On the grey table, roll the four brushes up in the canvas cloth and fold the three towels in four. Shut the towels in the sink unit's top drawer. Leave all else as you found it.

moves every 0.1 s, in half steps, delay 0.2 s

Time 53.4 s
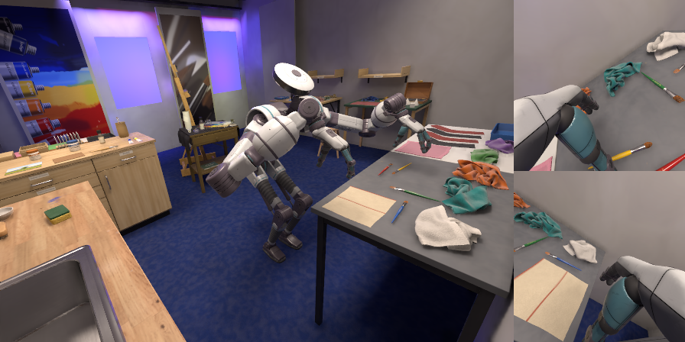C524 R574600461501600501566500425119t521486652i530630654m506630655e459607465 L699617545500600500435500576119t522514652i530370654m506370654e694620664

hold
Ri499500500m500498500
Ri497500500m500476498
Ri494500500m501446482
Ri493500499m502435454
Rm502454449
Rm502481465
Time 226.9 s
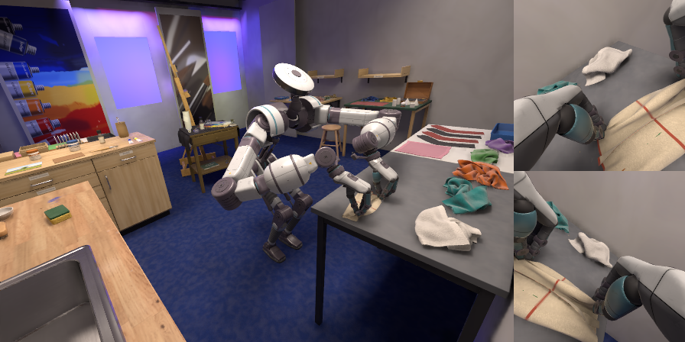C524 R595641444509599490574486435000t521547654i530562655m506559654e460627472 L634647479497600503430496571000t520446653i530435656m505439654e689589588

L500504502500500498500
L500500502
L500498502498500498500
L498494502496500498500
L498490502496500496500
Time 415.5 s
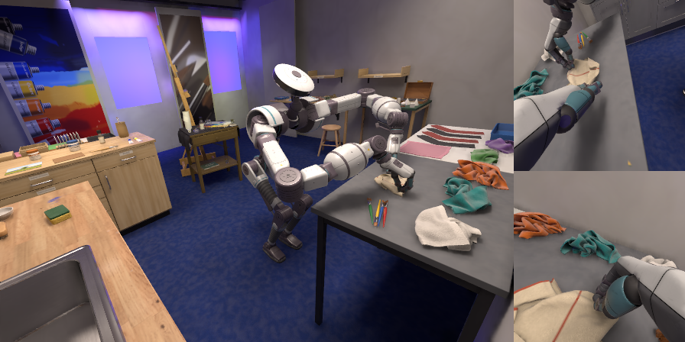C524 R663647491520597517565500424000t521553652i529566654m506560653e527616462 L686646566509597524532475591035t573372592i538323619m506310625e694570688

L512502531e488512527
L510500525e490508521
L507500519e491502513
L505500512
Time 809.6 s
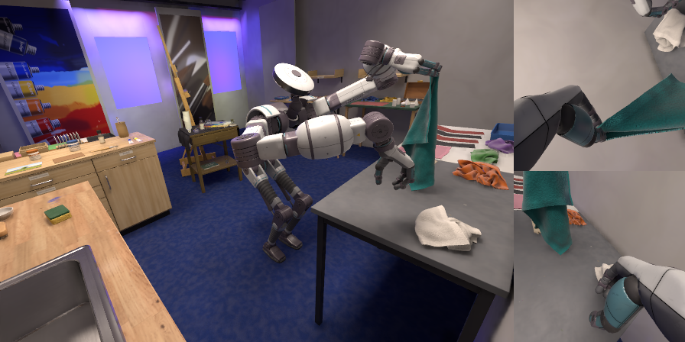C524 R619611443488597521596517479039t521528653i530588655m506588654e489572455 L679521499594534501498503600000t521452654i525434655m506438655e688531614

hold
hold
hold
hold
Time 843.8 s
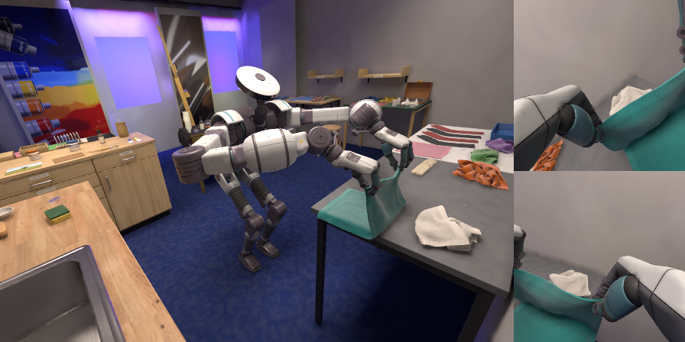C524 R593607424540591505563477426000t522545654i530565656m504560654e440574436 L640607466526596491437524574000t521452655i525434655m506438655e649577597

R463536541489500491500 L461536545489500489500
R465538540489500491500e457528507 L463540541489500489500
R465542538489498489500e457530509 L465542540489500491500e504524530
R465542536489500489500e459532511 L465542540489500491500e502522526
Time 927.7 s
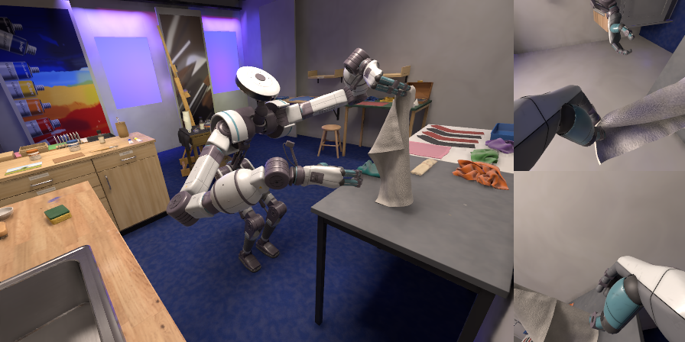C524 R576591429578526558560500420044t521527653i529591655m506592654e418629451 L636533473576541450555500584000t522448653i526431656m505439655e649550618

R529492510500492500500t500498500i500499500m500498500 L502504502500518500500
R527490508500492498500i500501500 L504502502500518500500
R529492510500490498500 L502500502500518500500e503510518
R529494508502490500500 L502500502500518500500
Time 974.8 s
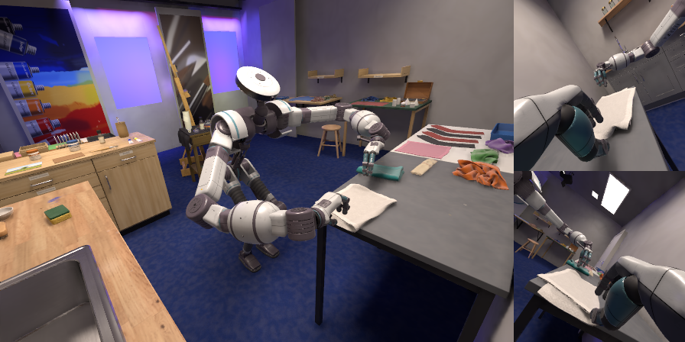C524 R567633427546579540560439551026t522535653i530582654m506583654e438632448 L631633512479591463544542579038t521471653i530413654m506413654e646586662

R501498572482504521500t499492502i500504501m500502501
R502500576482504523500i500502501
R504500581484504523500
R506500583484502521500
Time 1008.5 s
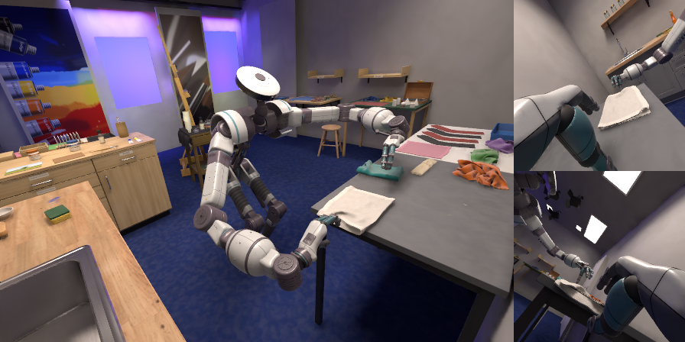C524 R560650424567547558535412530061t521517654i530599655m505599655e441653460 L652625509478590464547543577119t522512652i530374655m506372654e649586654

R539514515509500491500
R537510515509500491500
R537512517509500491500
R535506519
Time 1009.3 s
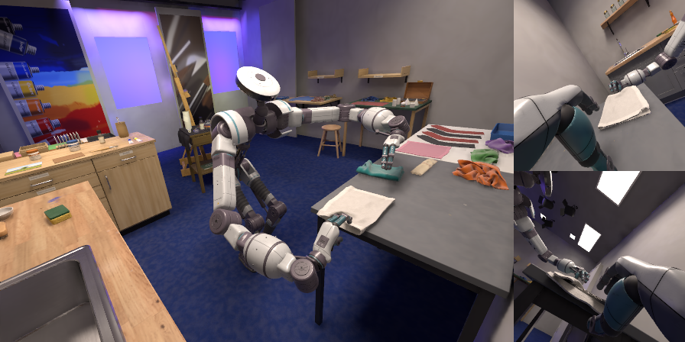C524 R575653430571534561526406522061t521517654i530599655m505599655e454661466 L652625509478590464547543577119t522512652i530374655m506372654e649586654

R526500522e510506505
R517500515e506504504
hold
hold
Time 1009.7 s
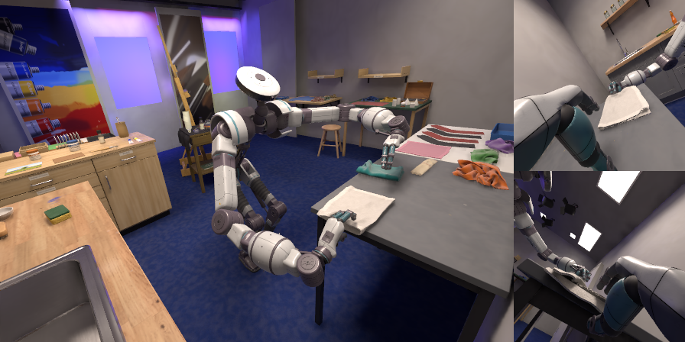C524 R580653435571535561526406522061t521517654i530599655m505599655e456663468 L652625509478590464547543577119t522512652i530374655m506372654e649586654

hold
R500498500t500505500i500498500m500498500
R502496502t500508500i500495500m500495500
Ri500495500m500495500
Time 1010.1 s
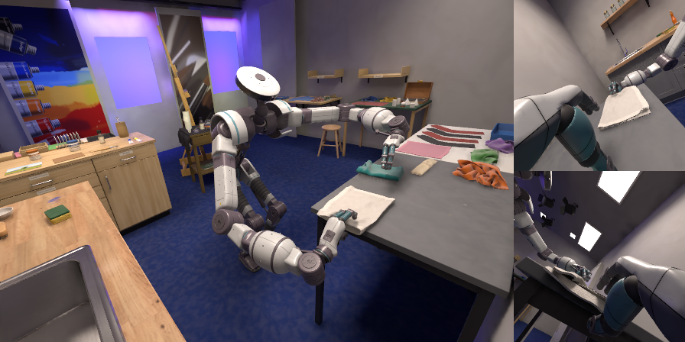C524 R581653436571534561526406522061t521518654i530599655m505599655e456663468 L652625509478590464547543577119t522512652i530374655m506372654e649586654

R500496500t500505500i500495500m500494500
Rt500504500i500495500m500494500
R498496498t500504500i500495500m500494500
R498496498t500505500i500495500m500494500
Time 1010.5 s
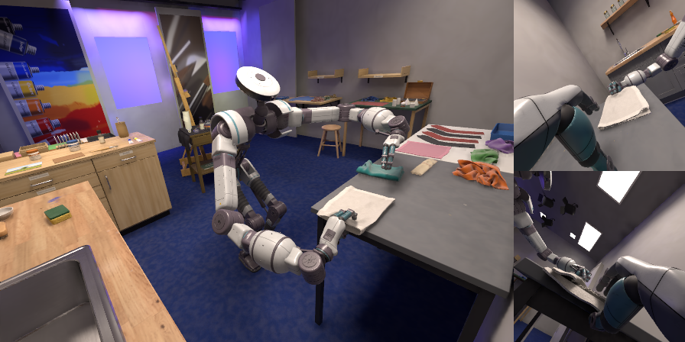C524 R581652436571534561526406522045t521526654i530592655m506591655e456663468 L652625509478590464547543577119t522512652i530374655m506372654e649586654

R498496498t500505500i500495500m500494500
R498496498t500505500i500495500m500494500
R498496498t500505500i500495500m500494500
R500496500t500505500i500495500m500494500
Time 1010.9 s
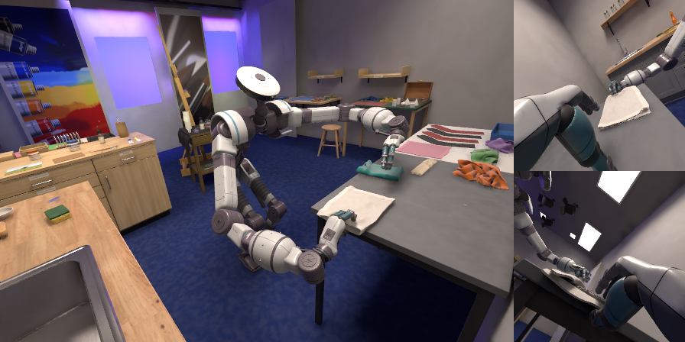C524 R581651436571534561526406522032t521532654i530586655m506584655e456663467 L652625509478590464547543577119t522512652i530374655m506372654e649586654

R500496500t500506500i500495500m500494500
R498496500t500506500i500495500m500494500
R498496498t500506500i500495500m500494500
R498496498t500506500i500495500m500494500
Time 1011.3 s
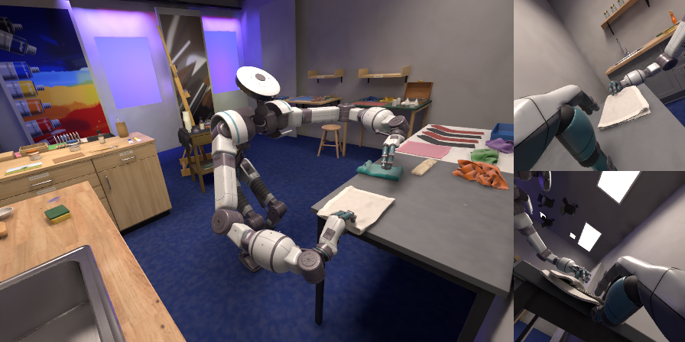C524 R581650436571534561526406522020t522538654i530580655m506577655e456662467 L652625509478590464547543577119t522512652i530374655m506372654e649586654

Rt500506500i500495500m500494500
R498496498t500506499i500495500m500494499
Rt500506499i500494500m500494499
R498496498t500506500i500494500m500494500
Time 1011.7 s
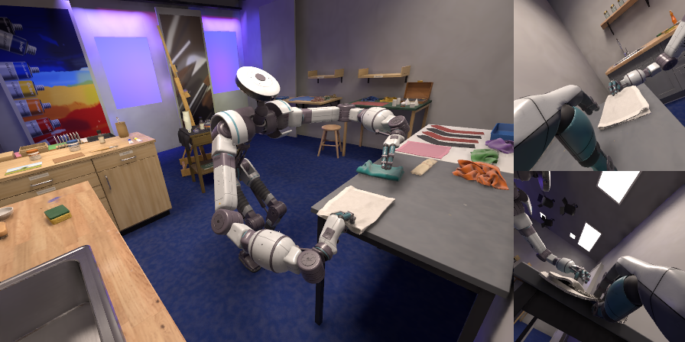C524 R580650436571534561526406522006t522545654i530574655m506570655e456662467 L652625509478590464547543577119t522512652i530374655m506372654e649586654

R498496500i500493500m500494500
Rt500501499i500492499m500493499
R498498498i500490498m501496498
Rt501514496i500492497m501494497
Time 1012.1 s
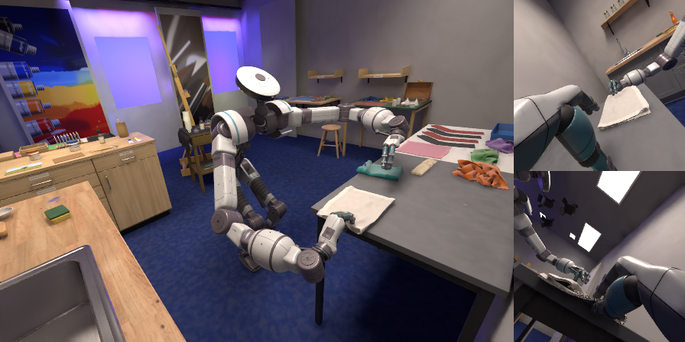C524 R580649435571534561526406522002t521544655i530569656m505565657e455662467 L652625509478590464547543577119t522512652i530374655m506372654e649586654

Rt502527492i499487494m501492495
R500500500t503537487i499481491m501489494
Rt504537485i499478490m501487493
hold
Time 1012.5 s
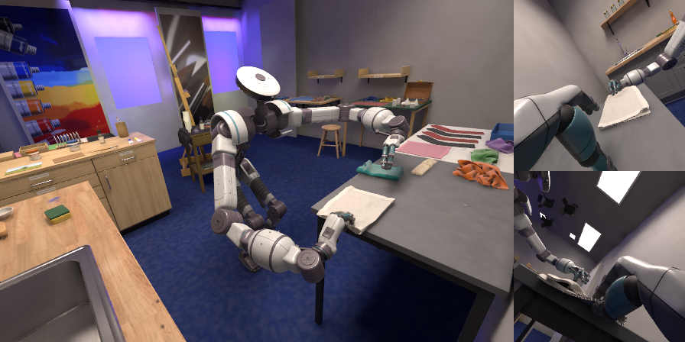C524 R580648435571534561526406522000t521546654i530567655m505565656e455662467 L652625509478590464547543577119t522512652i530374655m506372654e649586654

hold
R504490502498500504500
R506480506493500508500
R508474507491500509500
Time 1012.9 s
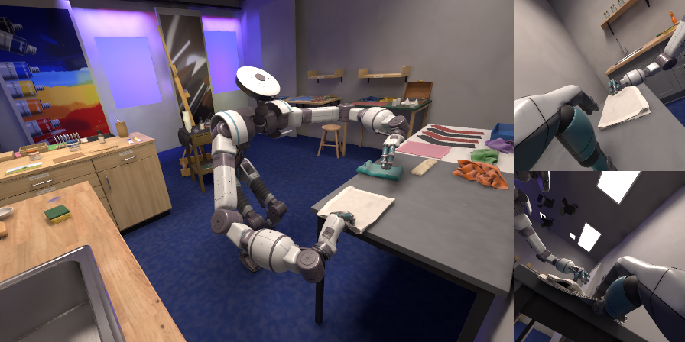C524 R580648435571535561527406523000t521547654i530567655m504564656e455662466 L652625509478590464547543577119t522512652i530374655m506372654e649586654

R506476506491500509500
R508474507491500509500
R508476507491500509500
Re491484487
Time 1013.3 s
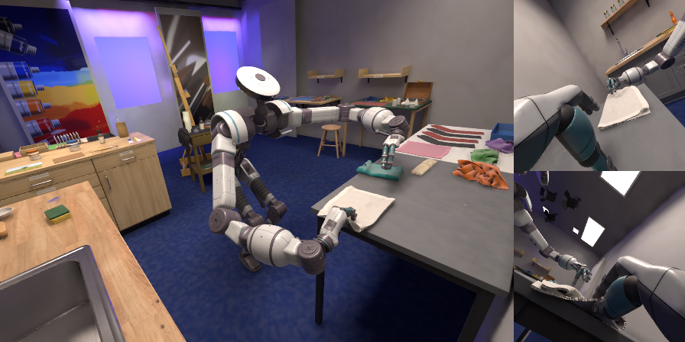C524 R582643437568544559533410529000t521547654i530567655m504564655e453658463 L652625509478590464547543577119t522512652i530374655m506372654e649586654

R500496500
hold
hold
hold
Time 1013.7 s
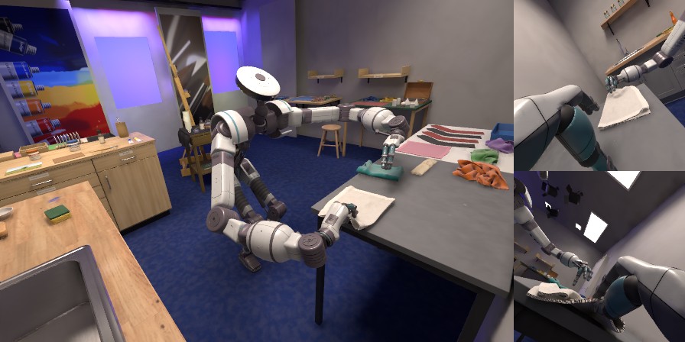C524 R582641437567547558535412531000t521547654i530567655m504564655e452656462 L652625509478590464547543577119t522512652i530374655m506372654e649586654

hold
R500498500
R502498500
hold
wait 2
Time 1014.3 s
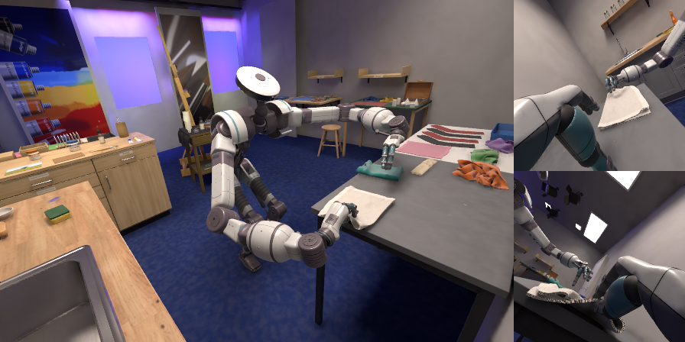C524 R582641437567547558535412531000t521547654i530567655m504564655e453656462 L652625509478590464547543577119t522512652i530374655m506372654e649586654

R504484504493500508500
R509468511487500515500
R513458513485500519500
R513464513485502519500
R515464513485502519500m502488494
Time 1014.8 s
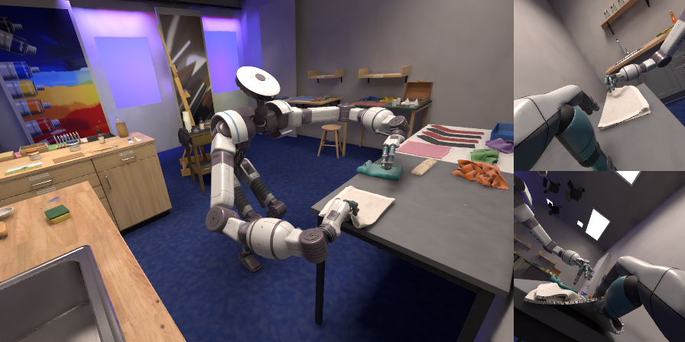C524 R583637438563554555541416536000t521547654i530567655m504564655e452651458 L652625509478590464547543577119t522512652i530374655m506372654e649586654

R517464515485500517500
R519466517485500517500e506452470
R521466518485500519500e508450471
R521466518485500519500e512450471
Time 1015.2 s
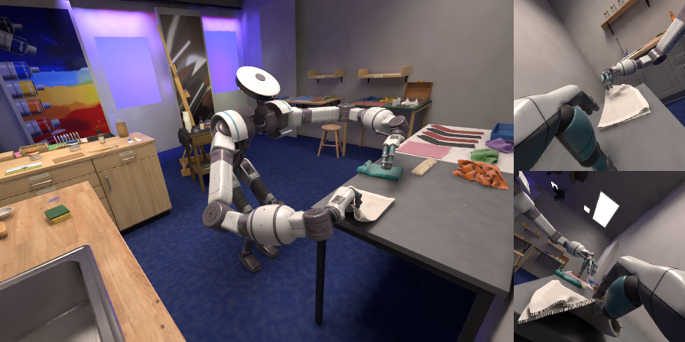C524 R586632440557567549551425543000t521547654i530567655m504564655e452645453 L652625509478590464547543577119t522512652i530374655m506372654e649586654

R521468518485500517500
R523472520483500519500
R524476524483500519500
R526478524483500519500
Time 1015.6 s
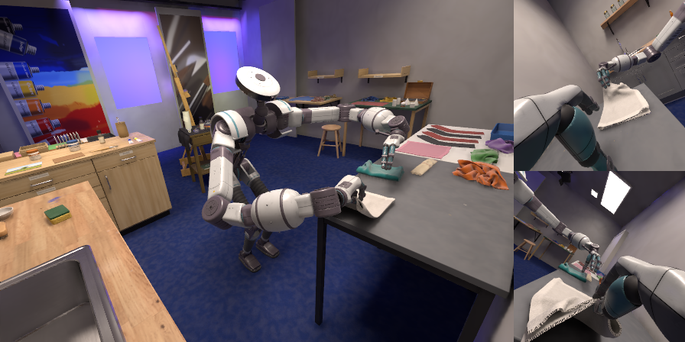C524 R590626444547579541560438551000t521547654i530567655m504564655e454634448 L652625509478590464547543577119t522512652i530374655m506372654e649586654

R528480524483500519500
R528480524482500521500
R526482526482500521500
R526480524483500519500
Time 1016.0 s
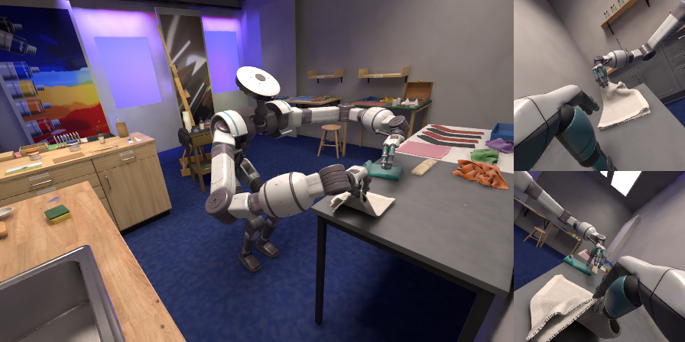C524 R595621448533590529568456559000t521547654i530567655m504564655e463623443 L652625509478590464547543577119t522512652i530374655m506372654e649586654

R526482524483500519500e541448489
R530490526482502521500e545448491
R534498531482500521500e550450496
R534502531482500521500e556456500
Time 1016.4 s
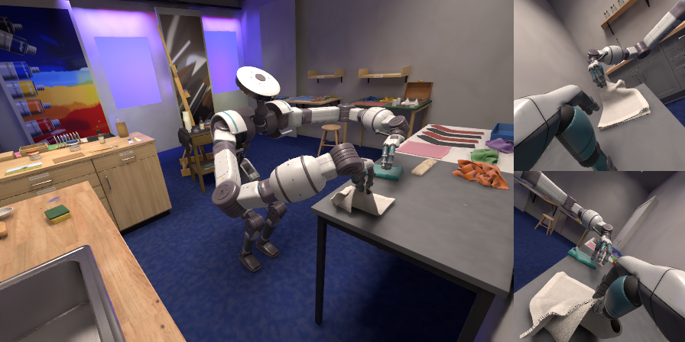C524 R600618452521596518573472563000t521547654i530567655m504564655e469615441 L652625509478590464547543577119t522512652i530374655m506372654e649586654

R534500531480500521500
R534502533480500523500
R532502530482500521500
R521500520487500513500
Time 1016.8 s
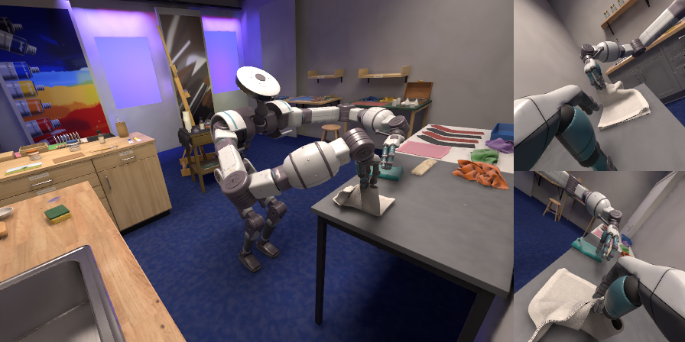C524 R607618459504600504576495565000t521548654i530567655m504564655e484603441 L652625509478590464547543577119t522512652i530374655m506372654e649586654

R508500507
hold
hold
hold
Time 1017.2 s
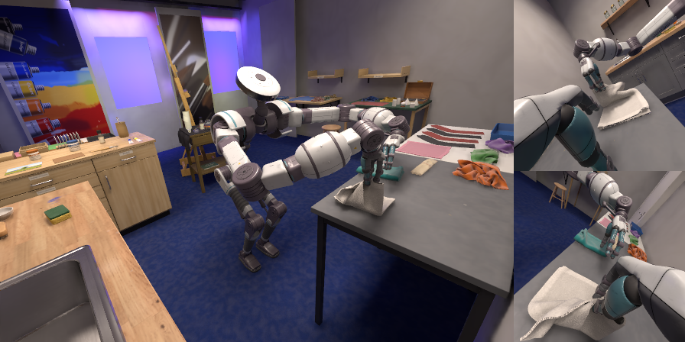C524 R610618462496600496576506565000t521548654i530567655m504563655e489600442 L652625509478590464547543577119t522512652i530374655m506372654e649586654

hold
R502500502
hold
hold
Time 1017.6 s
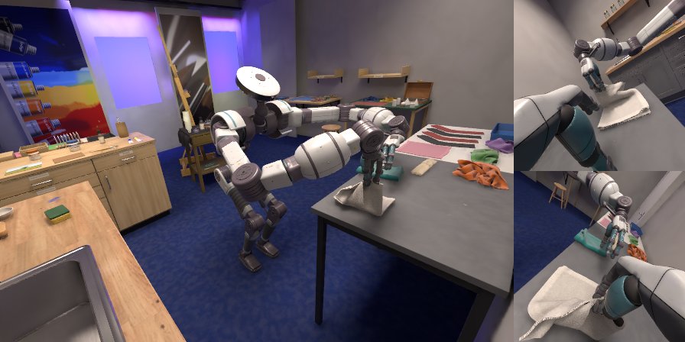C524 R610619461496600496576505565000t522548654i530567655m504563655e489600442 L652625509478590464547543577119t522512652i530374655m506372654e649586654

hold
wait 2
L468494496500496496500t500493501i500501500m500503500
L434488491501492492500t500489501i500505500m500507500
L415484490501490488500t500487501i500507500m500509500e494476522
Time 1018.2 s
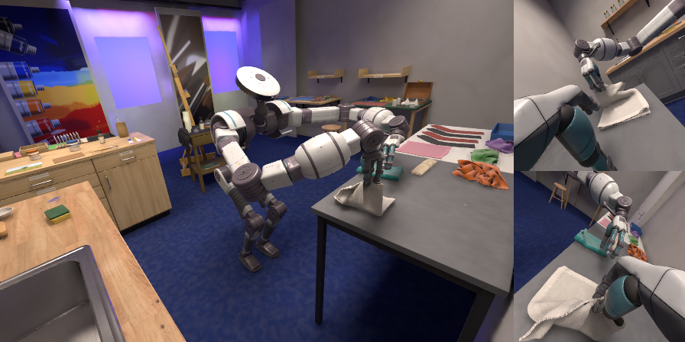C524 R610619462496600496576505565000t521548654i530567655m504564655e489600442 L652625509478590464547543577119t522512652i530374655m506372654e649586654

L417482490501490488500t500489500i500504498m500510500e495474520
L419482490499490490500t499489500i500503498m500510500e497476514
R502502500 L419486490499490490500t499490500i500504499m500511500e497476508
L419488490501490490500t500489500i500507500m500511500
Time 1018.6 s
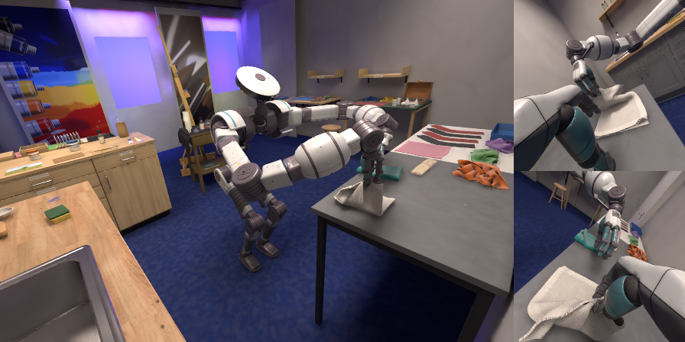C524 R610618462496600496576505565000t521548654i530567655m504563655e489600442 L635622507488592463544538581092t522496653i530384655m506384654e647581658

L419480488499492490500t500491500i500509500m500511500
L416488492501492490500t500498500i500510500m500505500
L419486486501490490500t500498500i500511500m500505500
L428492471501488490500t500498500i500504500m500504500e511474457
